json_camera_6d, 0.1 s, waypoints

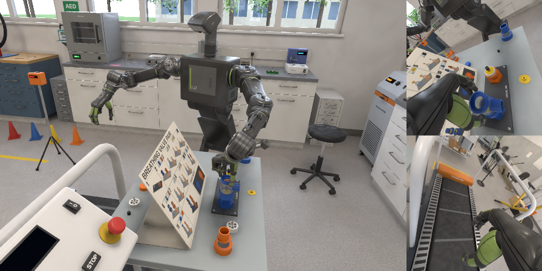R -501 -78 1333, -1 92 40, -62 31 -72, 64, tips 15 7 124, 24 86 126, 6 86 125, -10 41 66, -22 39 59. L 87 159 986, -2 90 43, 37 40 -84, 53, tips 15 -13 125, 24 -81 126, 6 -81 125, -9 -40 66, -22 -40 59. Base. Camera 692, 3 -90 -43
{"right": {"position": [-0.501, -0.078, 1.333], "rotation": [0.784, 0.255, -0.566, -0.620, 0.310, -0.721], "gripper": 0.064, "thumb": [0.015, 0.007, 0.124], "index": [0.024, 0.086, 0.126], "middle": [0.006, 0.086, 0.125], "ring": [-0.010, 0.041, 0.066], "little": [-0.022, 0.039, 0.059]}, "left": {"position": [0.087, 0.159, 0.986], "rotation": [0.928, -0.140, 0.345, 0.372, 0.405, -0.835], "gripper": 0.053, "thumb": [0.015, -0.013, 0.125], "index": [0.024, -0.081, 0.126], "middle": [0.006, -0.081, 0.125], "ring": [-0.009, -0.040, 0.066], "little": [-0.022, -0.040, 0.059]}, "base": [0.000, 0.000, 0.000]}

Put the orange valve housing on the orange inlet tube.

{"right": {"position": [-0.502, -0.077, 1.333], "rotation": [0.784, 0.252, -0.567, -0.621, 0.313, -0.719], "gripper": 0.064, "thumb": [0.015, 0.007, 0.124], "index": [0.024, 0.086, 0.126], "middle": [0.006, 0.086, 0.125], "ring": [-0.010, 0.041, 0.065], "little": [-0.021, 0.039, 0.059]}, "left": {"position": [0.088, 0.155, 0.984], "rotation": [0.926, -0.141, 0.349, 0.376, 0.404, -0.834], "gripper": 0.054, "thumb": [0.015, -0.013, 0.125], "index": [0.024, -0.081, 0.126], "middle": [0.006, -0.081, 0.125], "ring": [-0.010, -0.040, 0.066], "little": [-0.022, -0.040, 0.059]}, "base": [0.000, 0.000, 0.000]}
